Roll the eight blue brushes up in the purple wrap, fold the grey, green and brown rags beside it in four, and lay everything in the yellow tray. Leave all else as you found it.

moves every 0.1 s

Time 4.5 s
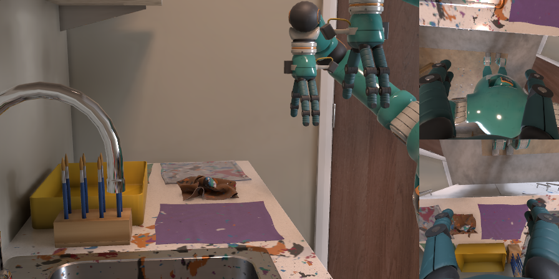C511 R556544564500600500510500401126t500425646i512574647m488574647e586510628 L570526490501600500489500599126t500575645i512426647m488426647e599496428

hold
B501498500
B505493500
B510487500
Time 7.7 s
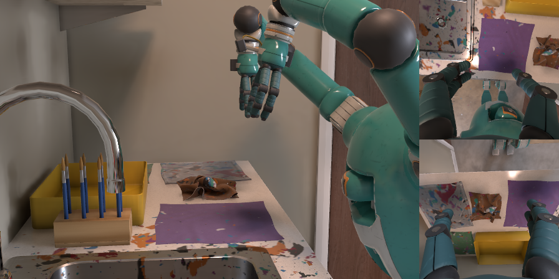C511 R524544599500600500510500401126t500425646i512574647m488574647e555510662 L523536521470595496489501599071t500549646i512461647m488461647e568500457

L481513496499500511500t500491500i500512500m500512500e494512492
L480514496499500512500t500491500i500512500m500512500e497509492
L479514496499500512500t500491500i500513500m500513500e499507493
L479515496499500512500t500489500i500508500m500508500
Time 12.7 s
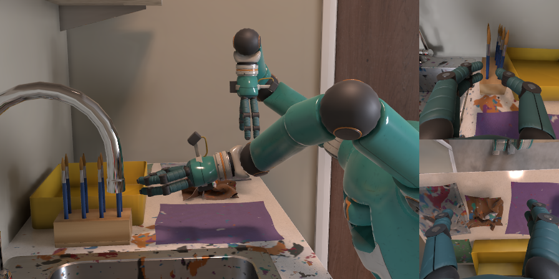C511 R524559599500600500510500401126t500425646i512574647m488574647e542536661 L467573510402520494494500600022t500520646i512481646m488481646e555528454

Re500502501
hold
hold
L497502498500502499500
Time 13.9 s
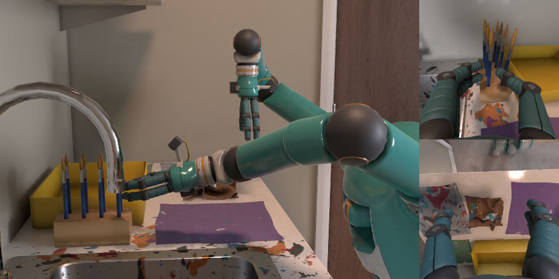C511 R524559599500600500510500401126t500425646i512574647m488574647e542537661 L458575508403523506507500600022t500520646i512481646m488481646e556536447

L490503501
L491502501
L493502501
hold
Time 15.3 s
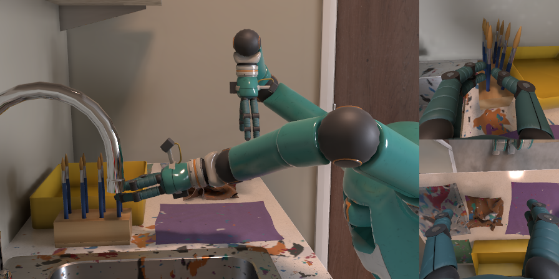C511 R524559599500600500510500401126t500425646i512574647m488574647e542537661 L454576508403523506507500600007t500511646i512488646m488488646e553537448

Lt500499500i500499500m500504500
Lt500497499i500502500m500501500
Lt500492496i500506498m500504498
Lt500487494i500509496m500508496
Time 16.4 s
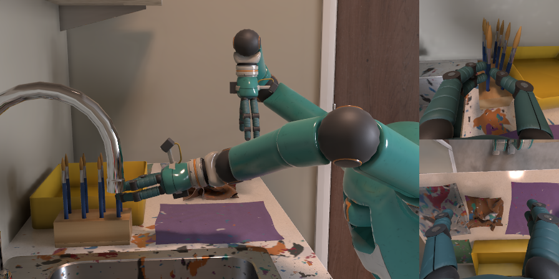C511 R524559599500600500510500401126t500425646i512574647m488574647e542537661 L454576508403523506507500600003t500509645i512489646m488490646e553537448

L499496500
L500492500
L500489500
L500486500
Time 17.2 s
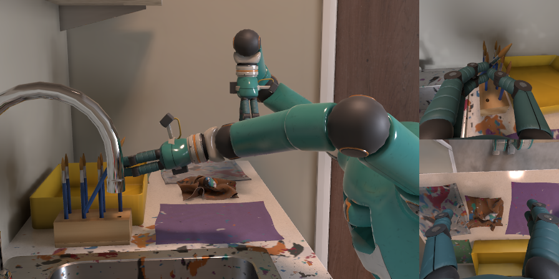C511 R524559599500600500510500401126t500425646i512574647m488574647e542537661 L454562508403523506507500600000t500502642i512494644m488494644e557533448

L500489500t500492496
Li500505498m500505498
Lt500503503i500499502m500498502
L500500500i500500502m500500502
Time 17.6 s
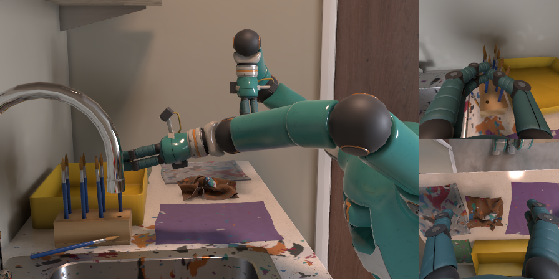C511 R524559599500600500510500401126t500425646i512574647m488574647e542537661 L454560508403523506507500600000t500504644i512493646m488493645e557532448

Li500501502m500501502
Li500503501m500503501
Lt500496499i500503499m500502499
Lt500491496i500507497m500506497
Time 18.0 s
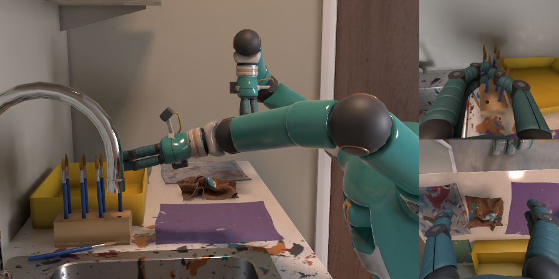C511 R524559599500600500510500401126t500425646i512574647m488574647e542537661 L454560508403523506507500600000t500504645i512495647m488495646e557532448

hold
Lt500498499i500502499m500502499
Lt500500499i500501500m500501500
Lt500499500
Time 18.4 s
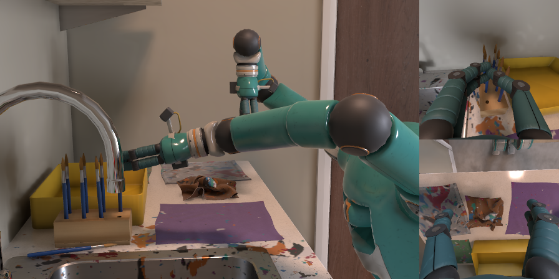C511 R524559599500600500510500401126t500425646i512574647m488574647e542537661 L454560508403523506507500600000t500504645i512495647m488495646e557532448

Lt500498499i500502499
Li500502499
Lt500499499i500501499m500501499
Li500501499
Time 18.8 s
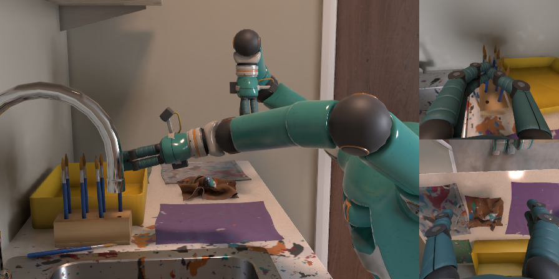C511 R524559599500600500510500401126t500425646i512574647m488574647e542537661 L454560508403523506507500600000t500504645i512495646m488495646e557532448

Lt500498499i500502499
L502500500500499500500
L507501501500498501500
L512502503500496501500
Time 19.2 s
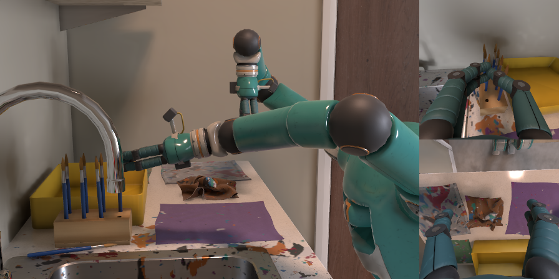C511 R524559599500600500510500401126t500425646i512574647m488574647e542537661 L456560508403522504504500600000t500504645i512495646m488495646e557532448

L516504503500495502500
L517504504500495502500
L516505504500495501500
L513506505500496501500
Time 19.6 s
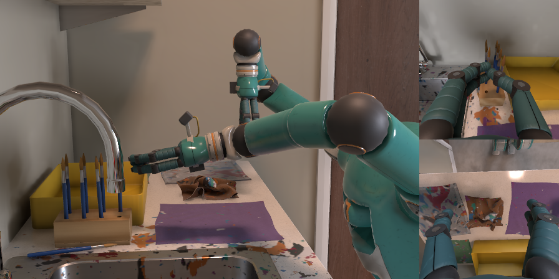C511 R524559599500600500510500401126t500425646i512574647m488574647e542537661 L464562510402520497497500600000t500504645i512495646m488495646e557532449

L509508507
L505510508
L504512509e494500507
L504513510e493501508
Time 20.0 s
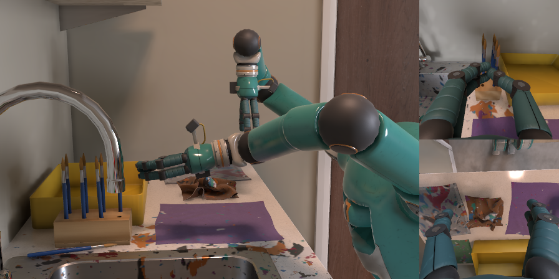C511 R524559599500600500510500401126t500425646i512574647m488574647e542537661 L466567513402519496496500600000t500504645i512495646m488495646e554532451

L503513510e492502508
L502513509
L502510507
L502507505
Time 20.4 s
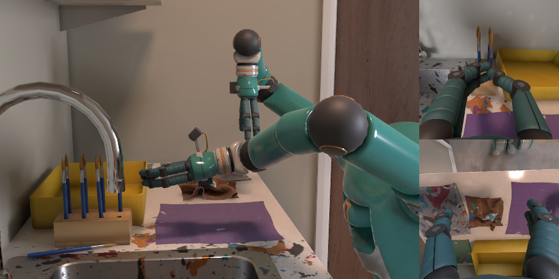C511 R524559599500600500510500401126t500425646i512574647m488574647e542537661 L467572517402519496496500600000t500504645i512495646m488495646e551534454

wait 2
L500500500
hold
Lt500501501i500499501m500499501
Lt500516506i500486504m500484505
Lt500536508i500469507m500468507
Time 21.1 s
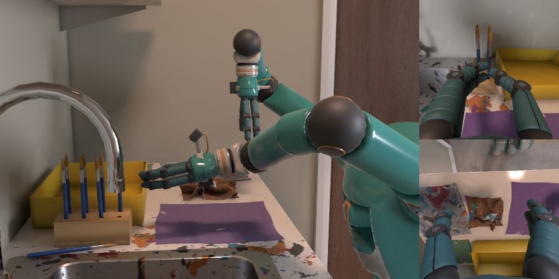C511 R524559599500600500510500401126t500425646i512574647m488574647e542537661 L467572517402519496496500600009t500513649i512488649m488486649e550534455

Lt500559502i500448503m500446502
Lt500554496i500447497m500447496
Lt500531494i500463494
Lt500516495i500480494m500482495
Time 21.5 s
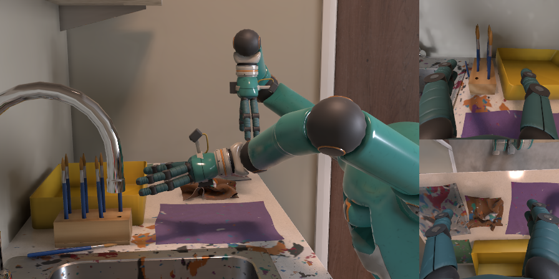C511 R524559599500600500510500401126t500425646i512574647m488574647e542537661 L467572517402519496496500600122t500570648i512432649m488430648e550534455

Lt500508497
hold
Lt500494499i500506499m500506499
Lt500488500i500511500m500511500
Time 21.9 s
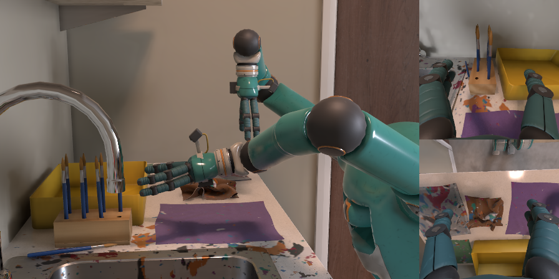C511 R524559599500600500510500401126t500425646i512574647m488574647e542537661 L467572517402519496496500600122t500571646i512432647m488431647e550534455

L499501500t500489499i500511499m500510499
Lt500491499i500511499m500510499
L500500500t500493500i500511500m500511500
Lt500494500i500513500m500512500
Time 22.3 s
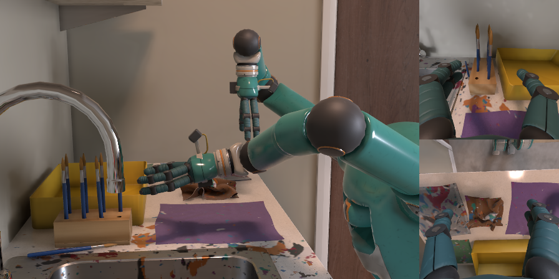C511 R524559599500600500510500401126t500425646i512574647m488574647e542537661 L467572517402519496496500600096t500559646i512446646m488445647e550534455

Lt500494500i500513499m500512500
Lt500493499i500512494m500512496
Lt500492500i500513488m500512491
Lt500492500i500513486m500514485
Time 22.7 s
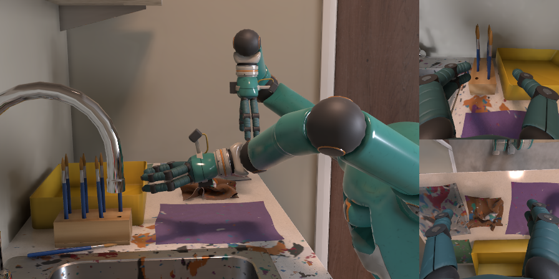C511 R524559599500600500510500401126t500425646i512574647m488574647e542537661 L467572517402519496496500600070t500550645i512464638m488462640e550534455

Lt500491496i500511490m500511488
Lt500491492i500510495m500510493
Lt500490489i500509499m500510498
Lt500488488i500505500m500511500
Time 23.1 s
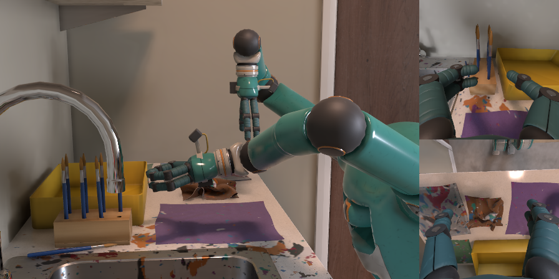C511 R524559599500600500510500401126t500425646i512574647m488574647e542537661 L467572517402519496496500600044t500537636i512476631m488476631e550534455

Lt500490492i500505500m500505500
Lt500492496i500505500m500505500
Lt500494499
Lt500495500
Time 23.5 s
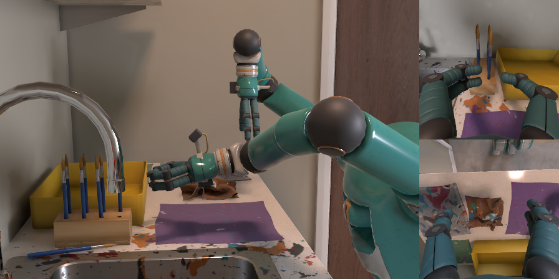C511 R524559599500600500510500401126t500425646i512574647m488574647e542537661 L467572517402519496496500600028t500526630i512481631m488481631e550534455

Lt500495500i500500499
Lt500496499i500501499m500502499
Li500501500m500500499
Li500501500m500501499
Lt500496498i500503499m500503499
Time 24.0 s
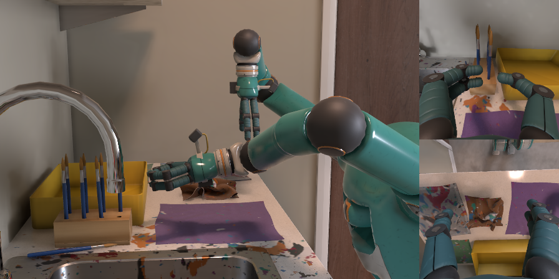C511 R524559599500600500510500401126t500425646i512574647m488574647e542537661 L467572517402519496496500600022t500522629i512482630m488483630e550534455

L499500500t500499500i500500501m500500501
Lt500498501i500499501m500499501
L499501500
L499501500
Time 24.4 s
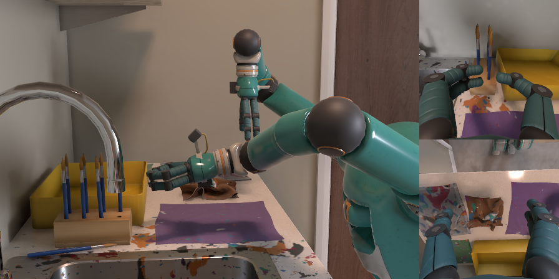C511 R524559599500600500510500401126t500425646i512574647m488574647e542537661 L467572517402519496496500600020t500520629i512482631m488483631e550534455

Lm500499500
L499500500
L498500500
hold
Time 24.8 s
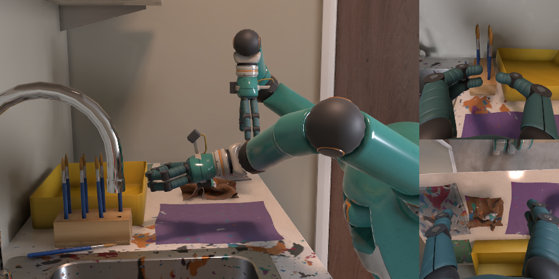C511 R524559599500600500510500401126t500425646i512574647m488574647e542537661 L466572517402519496496500600020t500519629i512482631m488482631e550534455

L498501500
hold
L498500500
L498500501
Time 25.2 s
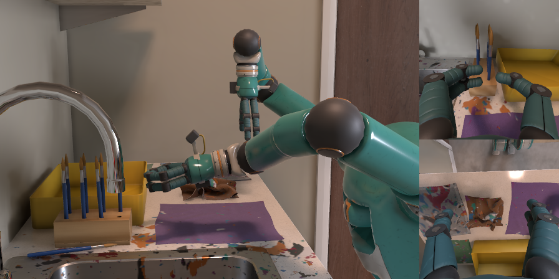C511 R524559599500600500510500401126t500425646i512574647m488574647e542537661 L465573517402519496496500600020t500519630i512482631m488482631e550535455

hold
L498501500
hold
L498500500
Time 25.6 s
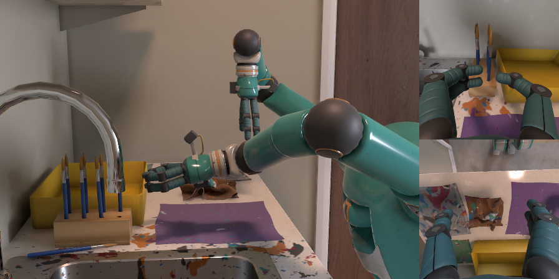C511 R524559599500600500510500401126t500425646i512574647m488574647e542537661 L465573517402519496496500600020t500519630i512482631m488482631e549535456

L498500500
L498501500
hold
L499501500
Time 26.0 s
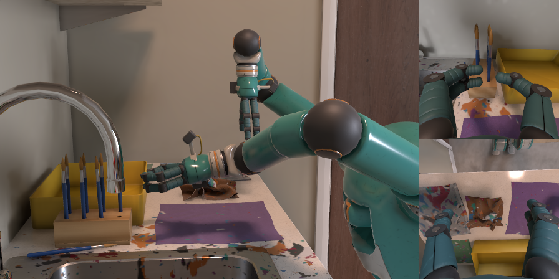C511 R524559599500600500510500401126t500425646i512574647m488574647e542537661 L464573517402519496496500600020t500519629i512482631m488482631e549535456

L498501500
L498500500
L498500500
L498500500
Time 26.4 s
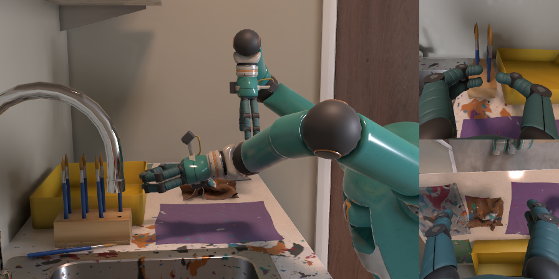C511 R524559599500600500510500401126t500425646i512574647m488574647e542537661 L463573517402519496496500600020t500519629i512482631m488482631e549536456

L498501500
L498501500
hold
L499500500
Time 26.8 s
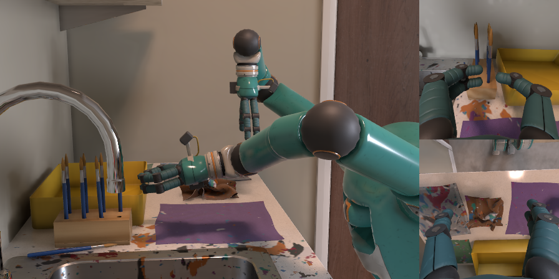C511 R524559599500600500510500401126t500425646i512574647m488574647e542537661 L462574517402519496496500600020t500519629i512482631m488482631e548536456

L499500500
L498501500
hold
L499500500
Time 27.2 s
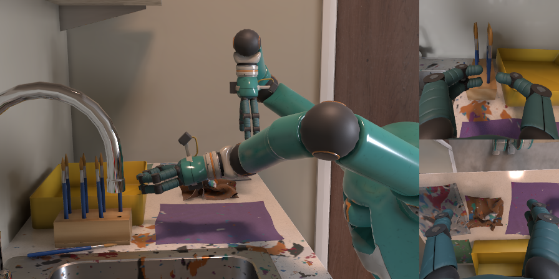C511 R524559599500600500510500401126t500425646i512574647m488574647e542537661 L462574517402519496496500600020t500519629i512482631m488482631e548536456

L499500500
L499500500
L499500500
L499500500
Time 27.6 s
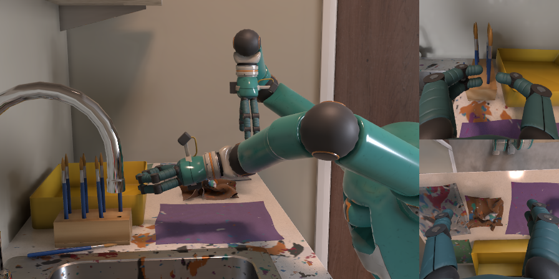C511 R524559599500600500510500401126t500425646i512574647m488574647e542537661 L461574517402519496496500600020t500519629i512482631m488482631e548536456

L499500500
hold
hold
L497501500500498503500
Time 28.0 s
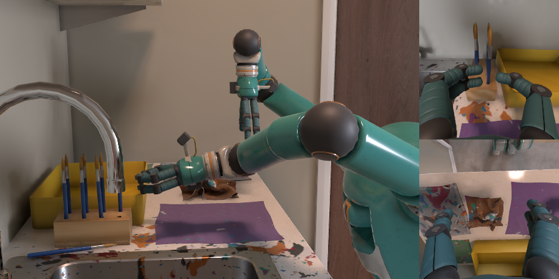C511 R524559599500600500510500401126t500425646i512574647m488574647e542537661 L461574517402519496496500600020t500519629i512482631m488482631e548536457

L494502501500496506500
L491504502499495508500
L490504502499494509500e487505519
L490504502500494508500e490493528
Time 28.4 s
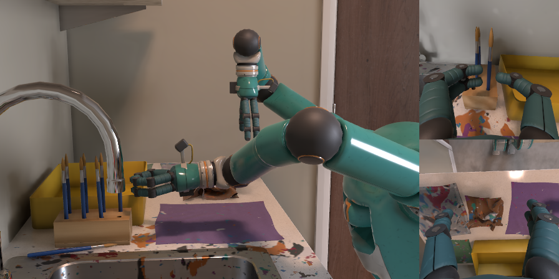C511 R524559598500600500510500401126t500425646i512574647m488574647e542537661 L457575518401507487487500599020t500519629i512482631m488482631e543539462

L490502501500495507500e495484530
L491500499e498489520
L491499498e499497507
L490500498500500500500e499500502
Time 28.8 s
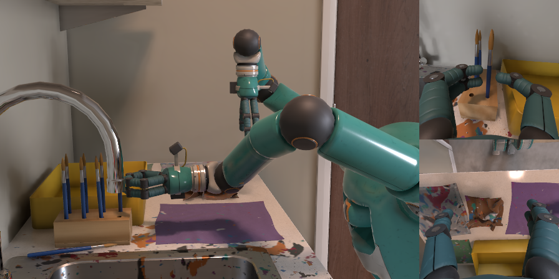C511 R524559599500600500510500401126t500425646i512574647m488574647e542537661 L453575517401502484484500599020t500519629i512482631m488482631e541535471

L491501499e498503502
L492500499
L494500499
hold
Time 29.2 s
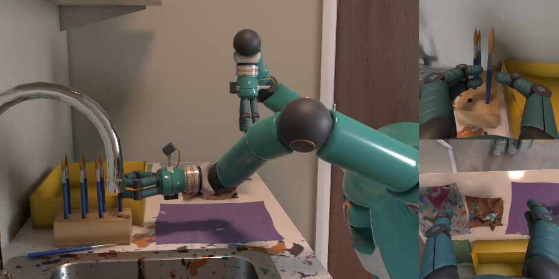C511 R524559599500600500510500401126t500425646i512574647m488574647e542537661 L449575517401502484484500599020t500519629i512482631m488482631e541536471

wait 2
Lt500495500i500505500m500505500
hold
Lt500495500i500505500m500505500
Lt500497500i500505500m500505500
